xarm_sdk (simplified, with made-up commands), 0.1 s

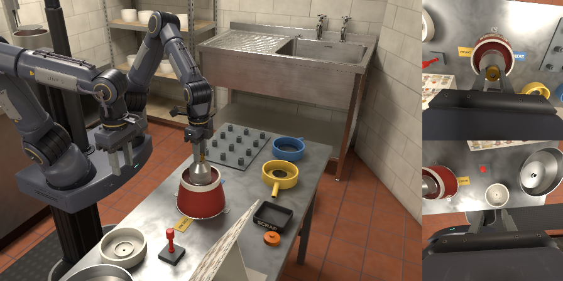R 402 -229 316, 0 0 -100, 1 -100 0, 40. L 471 62 206, 0 0 -100, 0 100 0, 30. Base. Camera 977 -809 839, -41 77 -50, 88 47 -1
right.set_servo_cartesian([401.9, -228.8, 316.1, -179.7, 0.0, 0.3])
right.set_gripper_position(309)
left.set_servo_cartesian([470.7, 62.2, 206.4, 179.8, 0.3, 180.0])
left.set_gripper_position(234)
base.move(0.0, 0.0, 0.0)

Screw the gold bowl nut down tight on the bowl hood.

right.set_servo_cartesian([401.7, -229.1, 316.0, -179.7, 0.0, 0.3])
left.set_servo_cartesian([470.0, 62.1, 206.9, 180.1, 0.1, 157.3])
left.set_gripper_position(350)
base.move(-0.2, 0.2, 0.0)
